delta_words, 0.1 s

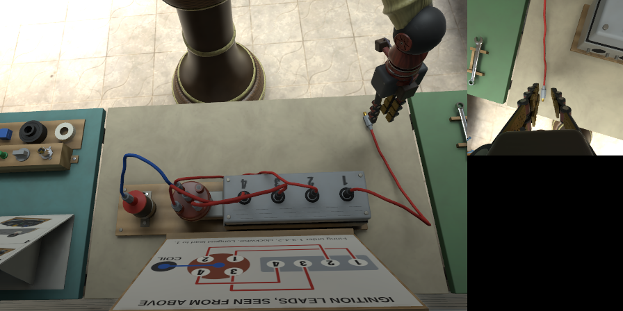R 322 767 380, 9 99 -9, -94 6 -32, 27. Camera 882, -6 94 34, 100 7 0

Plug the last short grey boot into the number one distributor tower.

R right 4 down 27 away 10 tipaway 7 cw 4 tipleft 4
